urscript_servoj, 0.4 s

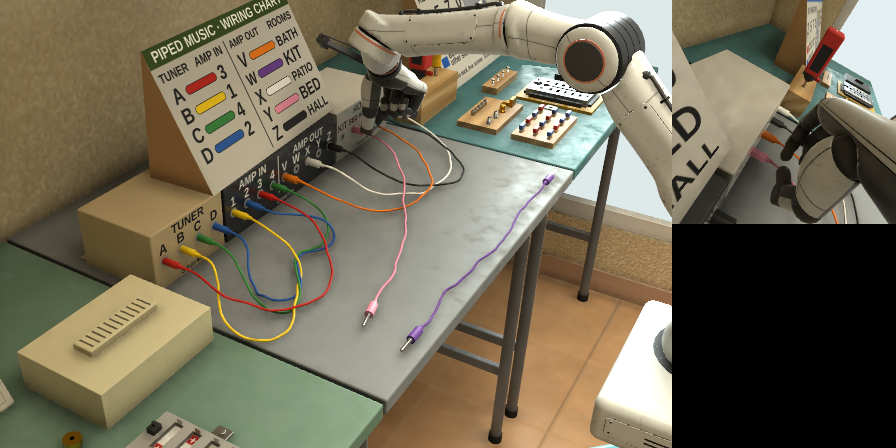R joints 9 41 65 -60 73 77, 794 -240 67, 19 0 -98, 4 -100 1, 0, tips 22 50 156, 26 81 157, 10 62 94, -14 58 83, -31 58 75. Torso joints 317. Base. Camera 29 1137 800, 45 -72 -52, -85 -53 0
servoj([0.1626, 0.7075, 1.1302, -1.0457, 1.2741, 1.3433])
rq_move(255)
set_thumb([0.022, 0.050, 0.156])
set_index([0.026, 0.081, 0.157])
set_middle([0.010, 0.062, 0.094])
set_ring([-0.014, 0.058, 0.083])
set_little([-0.031, 0.058, 0.075])
set_torso([0.317])
set_base([0.000, 0.000, 0.0000])

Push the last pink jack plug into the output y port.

servoj([0.0960, 0.4012, 1.5979, -0.9523, 0.9101, 1.3162])
rq_move(242)
set_thumb([0.024, 0.045, 0.155])
set_index([0.025, 0.087, 0.156])
set_middle([0.009, 0.061, 0.104])
set_ring([-0.014, 0.057, 0.092])
set_little([-0.030, 0.056, 0.083])
set_base([0.000, 0.000, 0.0002])
